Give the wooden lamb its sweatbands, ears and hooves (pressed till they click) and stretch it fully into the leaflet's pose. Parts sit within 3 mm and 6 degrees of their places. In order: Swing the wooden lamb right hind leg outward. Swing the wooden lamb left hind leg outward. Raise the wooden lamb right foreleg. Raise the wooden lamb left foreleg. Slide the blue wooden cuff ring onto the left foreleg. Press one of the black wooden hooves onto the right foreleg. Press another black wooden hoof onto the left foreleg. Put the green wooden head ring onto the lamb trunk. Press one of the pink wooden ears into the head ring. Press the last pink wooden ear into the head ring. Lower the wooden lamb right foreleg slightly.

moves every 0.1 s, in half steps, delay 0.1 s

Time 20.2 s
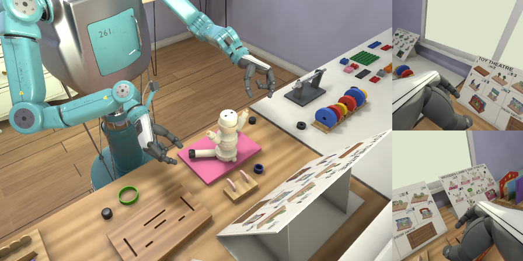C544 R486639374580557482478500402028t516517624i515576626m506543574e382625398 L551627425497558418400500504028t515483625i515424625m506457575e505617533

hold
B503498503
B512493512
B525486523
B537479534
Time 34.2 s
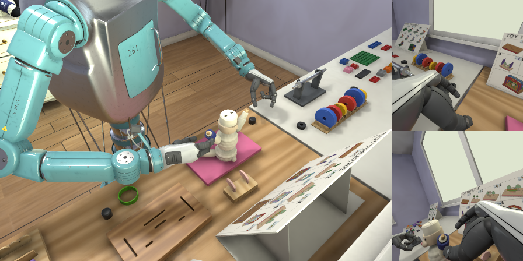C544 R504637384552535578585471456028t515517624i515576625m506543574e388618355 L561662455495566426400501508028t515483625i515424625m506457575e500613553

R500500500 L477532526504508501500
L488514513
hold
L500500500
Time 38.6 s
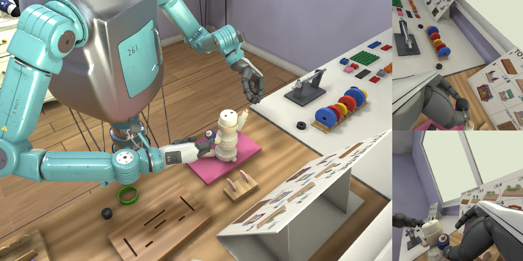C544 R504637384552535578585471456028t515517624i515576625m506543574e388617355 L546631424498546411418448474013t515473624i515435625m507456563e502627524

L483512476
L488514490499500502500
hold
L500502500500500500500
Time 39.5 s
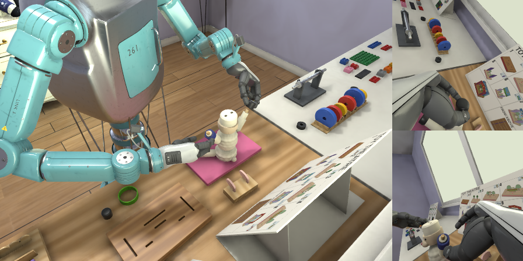C544 R504637384552535578585471456028t515517624i515576625m506543574e388617355 L543632419500545410422444473013t515473624i515435625m507456563e500629517

L494516498
L495512496
L493510496
L493510496
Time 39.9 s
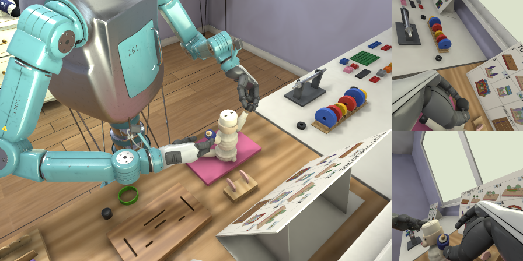C544 R504637384552535578585471456028t515517624i515576625m506543574e388617355 L542634419500544410421444473013t516473624i515435625m507456563e498630517

L493512496
L495510496
L497508497
hold
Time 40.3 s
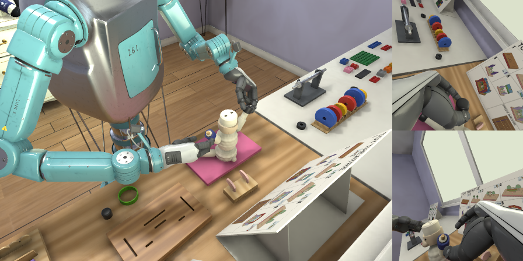C544 R504637384552535578585471456028t515517624i515576625m506543574e388617355 L541636418500544410421444473013t516474624i515435625m507456563e497631517

hold
L501502498
L500500500
L502498501
L504496501
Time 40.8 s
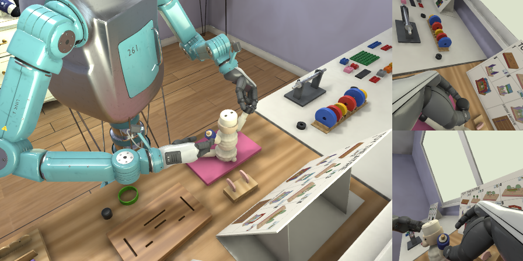C544 R504637384552535578585471456028t515517624i515576625m506543574e388618355 L541636418500545410422444473013t516474624i515435625m507456563e497631517

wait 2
Lt501488497i502511497
Lt500496499i500504499
Lt500501500i500499500
Lt500501500i500499500
Lt500502500i500498500
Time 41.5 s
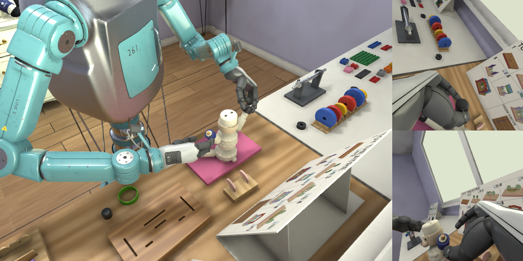C544 R504637384552535578585471456028t515517624i515576625m506543574e388617355 L541635418500545410422444473016t515476624i515434625m507456563e497630516

Li500498500
Lt501504500i500496500
hold
Lt500502500i500497500m500501503
Li500498500m500501506
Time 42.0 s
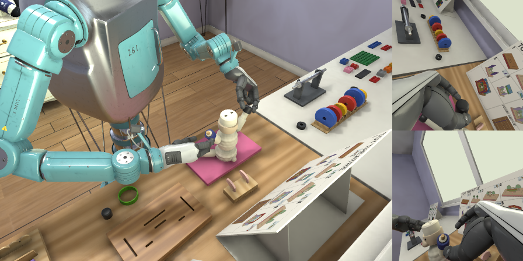C544 R504637384552535578585471456028t515517624i515576625m506543574e388617355 L541635419500545410422444473021t515479624i515430625m507456563e497630517

Li500498500m500500507
Lm500500506
Lm500500506
hold
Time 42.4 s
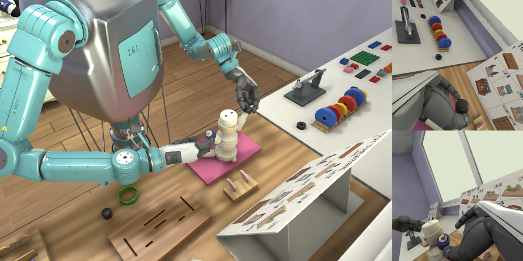C544 R504637384552535578585471456028t515517624i515576625m506543574e388617355 L541635418500545410422444473022t515479624i515428625m507457571e497630517

hold
R492500485497510501500 L500490519t500503500i500496500e507494519
R487500469494522505500 L499480537e508492534
R482500459493530508500 L499478544t500503500e504492539
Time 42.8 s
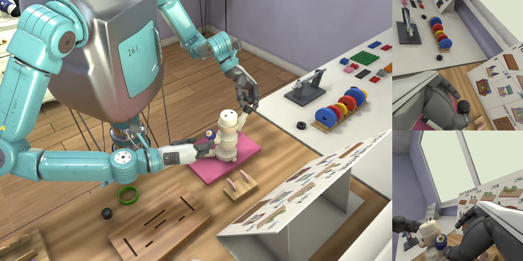C544 R503637380557537573582471450028t515517624i515576625m506543574e385615354 L541633422500545411422444472025t515481624i515425625m507457574e498630520

R478500451491532510500 L500480540
R473496445490534505500 L501488523
R469488444491536501500
R464482442490536497500
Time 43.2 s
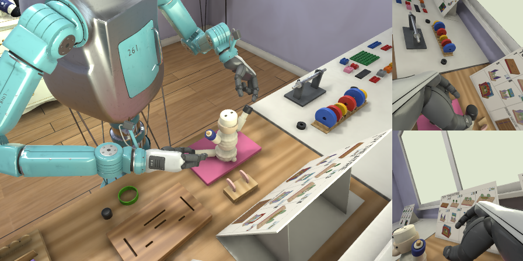C544 R498636368572544554568471433028t515517624i515576625m506543574e377607351 L541631428500544410422444473027t515482624i515424625m507457574e499629525

R459476443489536494500 L500500500
R453468443488532490500
R446462445486528485500
R442460452485522483500
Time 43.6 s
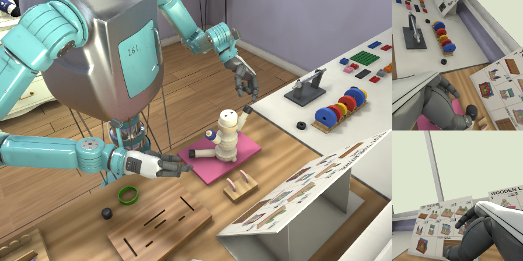C544 R488629355585542532548460422028t515517624i515576625m506543574e365607365 L541631428500545410422444473027t515482624i515424625m507457574e499628525

R443464461484518484500e488572683
R439470468483510486500e524572682
R428474477481500486500e541554654
R418488487480490490500e529526600
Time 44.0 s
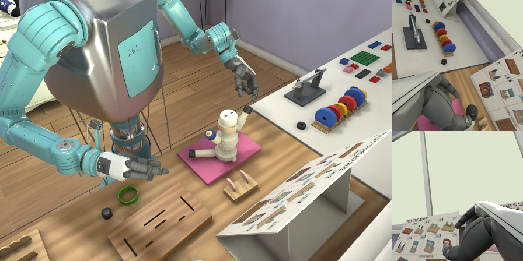C544 R474622347591536520538446425028t515517624i515576625m506543574e367620401 L541631428500545410422444473027t515482624i515424625m507457574e499629525

R423516499485480501500
R433540506491474514500
R442556505497474522500
R449564503502478528500
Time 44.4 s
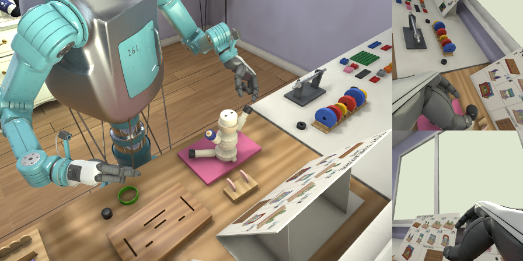C544 R459629348584545531553444437028t515517624i515576625m506543574e365618404 L541631428500545410422444473027t515482624i515424625m507457574e499629525

R450570499504482533500
R451572497506486535500
R450570493507490536500e468460461
R451566491509494537500e471460459
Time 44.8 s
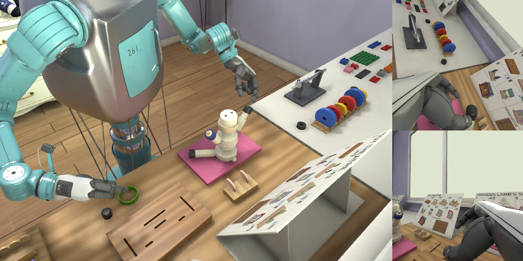C544 R448645348567562541572462441028t515517624i515576625m506543574e358610397 L541631428500545410422444473027t515482624i515424625m507457574e499628525

R447564487509498537500e474460462
R445562487509500537500
R446560485509502537500
R450556486508502534500
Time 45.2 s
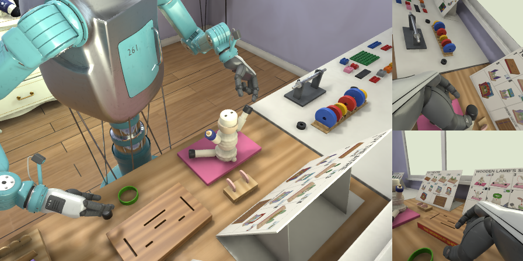C544 R437657346551573546578484440028t515517624i515576625m506543574e354604391 L541631428500545410422444473027t515482624i515424625m507457574e498628525

R460544487506500527500
R473530492503500518500e496490486
R487514496501500509500e501502498
Re501504503
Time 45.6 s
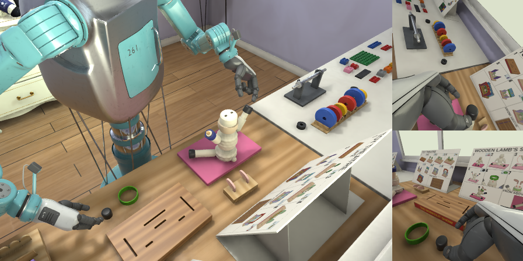C544 R429666343538578549579500439028t515517624i515576625m506543574e352601386 L541631428500545411422444473027t515482624i515424625m507457574e499629525

hold
hold
R510512509t501501500
R518526516t500506500i500495500
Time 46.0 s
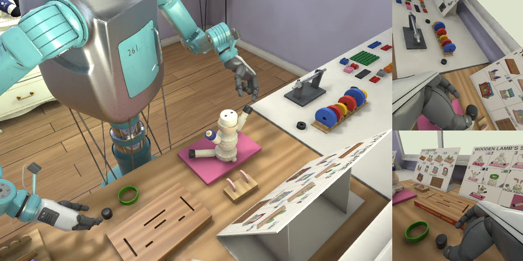C544 R429666343537579549580500439028t515517624i515576625m506543574e353601386 L541631428500545410422444473027t515482624i515424625m507457574e499629525

R521532521t500502500i500498500
R519534521t500504500i500496500
R515530517t500499500i500501500
R512526514
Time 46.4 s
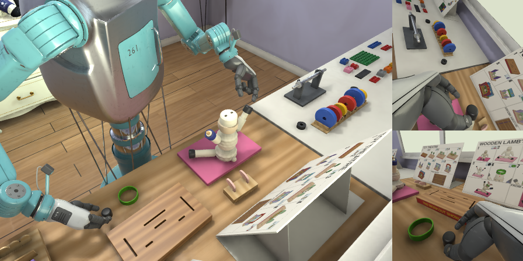C544 R433674348538579549580500440022t515521624i515573625m506543574e355605387 L541631428500545410422444473027t515482624i515424625m507457574e499629525

R508516509i500501500
hold
R499500502
Rt500502500i500498500
Rt500508500i500492500
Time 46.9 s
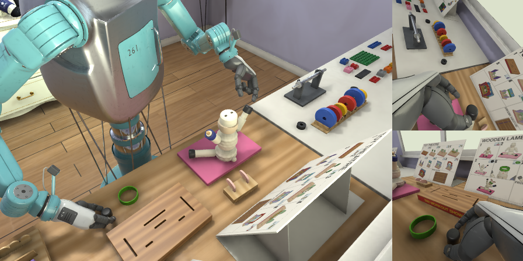C544 R434676349538579549580500439024t515520624i515574625m506543574e356607388 L541631428500545410422444473027t515482624i515424625m507457574e499629525

Rt500501500i500499500
Rt500506499i500494499m500500499
Rt500502500i500496500m500500501
hold
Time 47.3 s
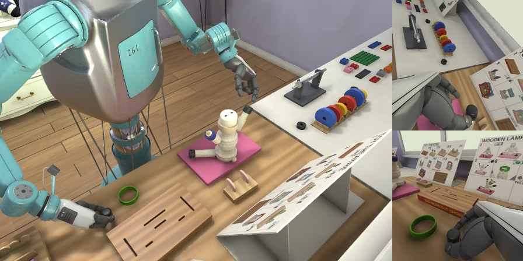C544 R434676349538579549580500439015t515525624i515568625m507543573e356607388 L541631428500545410422444473027t515482624i515424625m507457574e499629525

Rt500498500i500501500m500500501
Rt501505499i501495498m500500499
Rt501511498i501490497m500500497
Rt501516496i501485496
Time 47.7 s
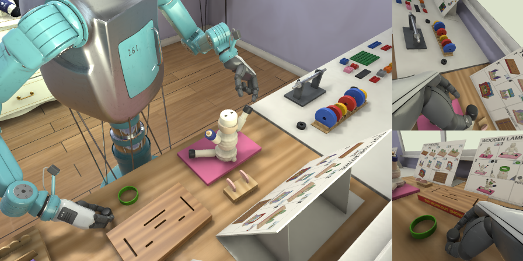C544 R434676349538579549580500439014t515526624i516566625m507543573e356607388 L541631428500545410422444473027t515482624i515424625m507457574e499629525

Rt501514497m500500497
Ri502486496m500500497
Rm500500497
Rt501514496m500500497
Rm500500497
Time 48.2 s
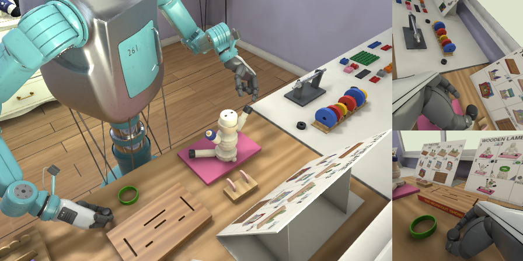C544 R434676349538579549580500439013t515527624i515565625m507543569e356607388 L541631428500545410422444473027t515482624i515424625m507457574e499629525

R500498500
R500482500m500500497
R502464501
R517456507501500496500
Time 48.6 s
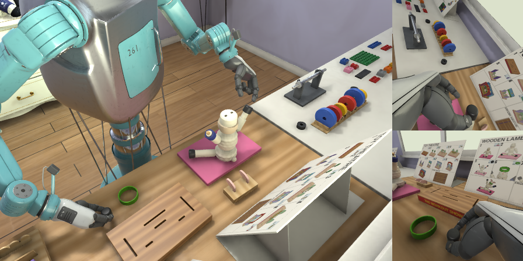C544 R434673349537579549580500439013t515527624i515565625m507543566e354604388 L541631428500545410422444473027t515482624i515424625m507457574e499629525

R533454517504498493500m500501498e492484491
R554454528508494488500e500496485
R568456536509492484500e508510488
R577456541510492482500e515518486
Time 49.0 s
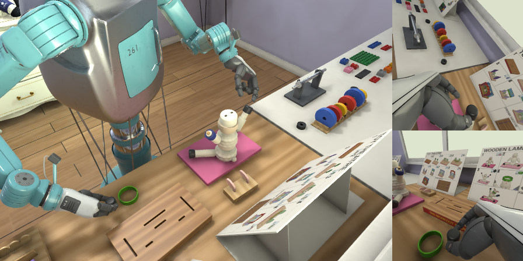C544 R443663354541574553581497442013t515527624i515565625m507544563e354603386 L541631428500545410422444473027t515482624i515424625m507457574e498629525

R579456542510492482500e518520483
R577456541510492482500e522522478
R577456541510492480500
R579456542510492480500
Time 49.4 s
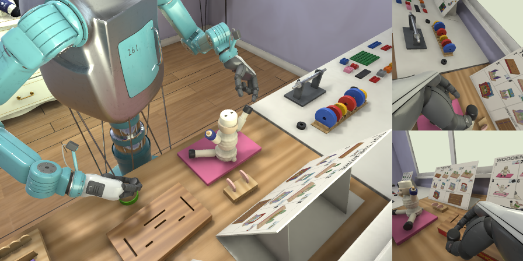C544 R460653363546564561584490446013t515527624i515565625m507544563e359608381 L541631428500545411422444473027t515482624i515424625m507457574e499629525

R579456542510492482500
R577456541512492483500
R577456541512492483500
R579456542510492482500
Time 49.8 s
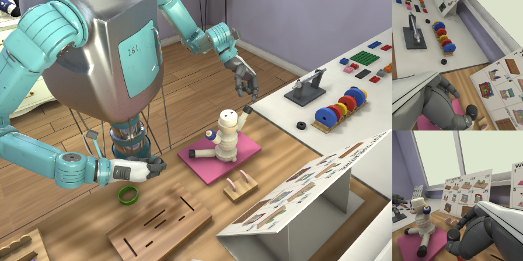C544 R475645372550554568585484450013t515527624i515565625m507544563e365613377 L541631428500545411422444473027t515482624i515424625m507457574e499629525

R580456540510492482500
R577456541510492482500
R573458540510492482500
R564466535509494484500
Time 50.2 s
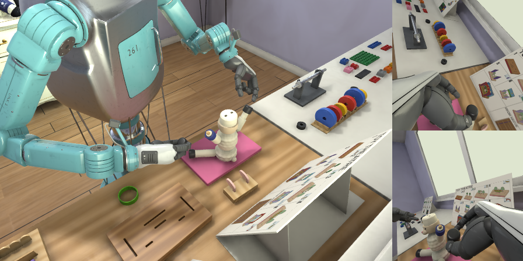C544 R492635381551542575586477454013t515527624i515565625m507544563e377622373 L541631428500545411422444472027t515482624i515424625m507457574e499629525

R552478527506496487500
R536498520
R521514513501498498500
R510514507
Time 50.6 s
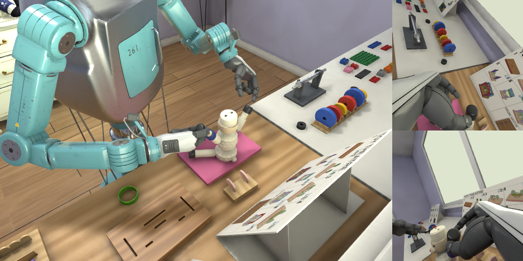C544 R504630388552534578585471456013t515527624i515565625m507544563e389629373 L541631428500545411422444473027t515482624i515424625m507457574e499629525

hold
hold
hold
hold
R503506503502500501500
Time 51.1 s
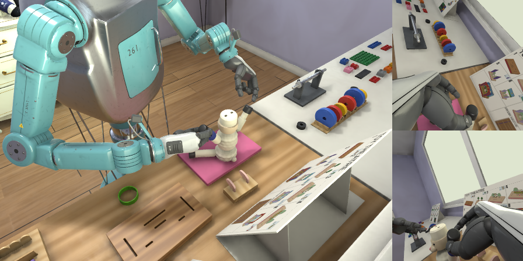C544 R505632388552534579585471457013t515527624i515565625m507544563e389629373 L541631428500545410422444473027t515482624i515424625m507457574e499629525

R509512505
R511512506
R507512504
R505510504
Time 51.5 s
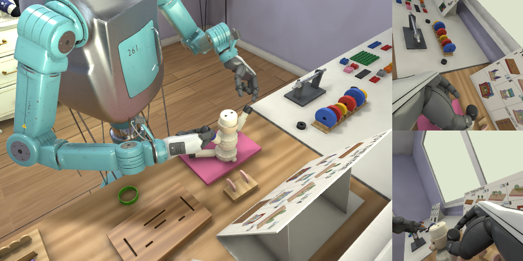C544 R507634389551533579585472456013t515527624i515565625m507544563e391630375 L541631428500545411422444473027t515482624i515424625m507457574e499629525

R505510504
R505510504
R505508504
hold
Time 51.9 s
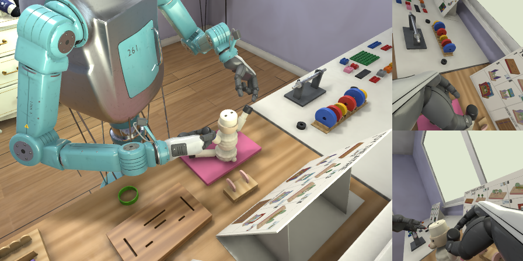C544 R507636390552533579585471456013t516527624i515565625m507544563e392631375 L541631428500545410422444473027t515482624i515424625m507457574e499629525

hold
R500500500
R498496499
R498496499
hold
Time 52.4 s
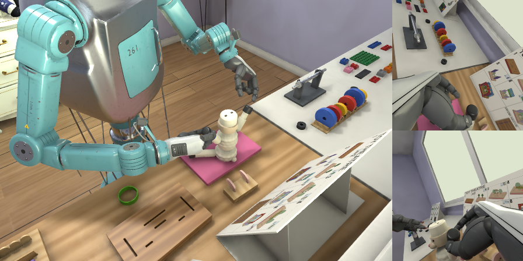C544 R507635390551533579585472456013t515527624i515565625m507544563e392631375 L541631428500545410422444473027t515482624i515424625m507457574e499629525

hold
Rt500507499i501493499
Rt501500500i500499500
Rt500499500i500501500
Rt500499500i500501500
Rt500498500i500502500
Rt500498500i500503500
Rt500497500
Ri500502500m500499503
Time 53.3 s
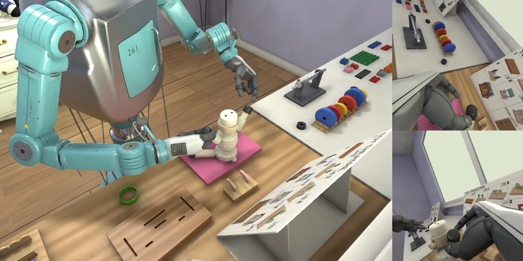C544 R507635390552533579585472456018t515524624i515569625m507544563e391630375 L541631428500545410422444473027t515482624i515424625m507457574e499629525

Ri500502500m500500506
Rt500499500i500502500m500499507
Ri500502500m499500506
Rt500499500m499500505
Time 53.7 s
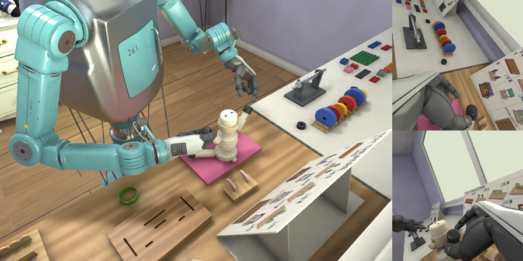C544 R507635390551533579585472456021t515522624i515572625m507543570e391630375 L541631428500545410422444473027t515482624i515424625m507457574e499629525

Rm500500502
Rm500500502
hold
R495496490t501496500i500503500
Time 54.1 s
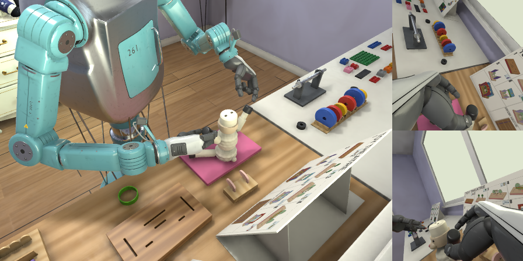C544 R507635390551533579585472456022t515521624i515573625m506543573e391630375 L541631428500545410422444473027t515482624i515424625m507457574e499629525

R483490474
R468488461t500494500i500505500m500500501
R455494456501504503500t500490500i500509500
R440510458500508506500t500486500i500514500
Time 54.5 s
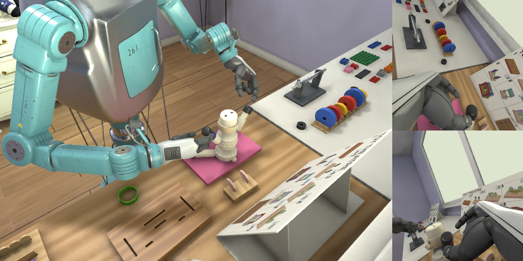C544 R501633383552534578585472455031t515515624i515579625m506543574e386628373 L541631428500545410422444473027t515482624i515424625m507457574e499629525

R424530463501514511500t500487500i500513500
R412542468500518515500
R407548468499518516500
R407550468500518515500
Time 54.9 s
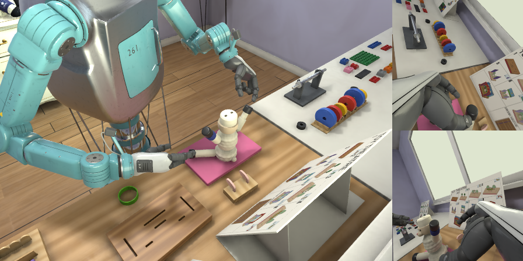C544 R486640376557539573582479447050t515503624i515591625m506543574e374622379 L541631428500544410422444473027t515482624i515424625m507457574e499629525

R406550466500520515500
R405550468499518516500
R407548468501518517500
R407550468501518517500
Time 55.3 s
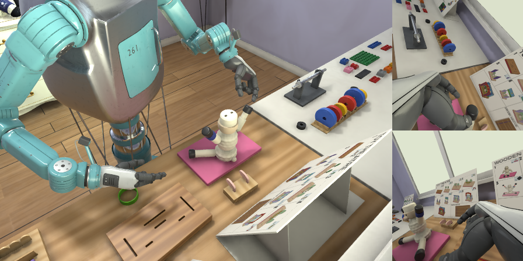C544 R463652367562547563575489434051t515502624i515591625m506543574e360613393 L541631428500545410422444473027t515482624i515424625m507457574e499629525

R407550468500518515500
R409548469500518515500
R413546470499518516500
R424540474500516515500
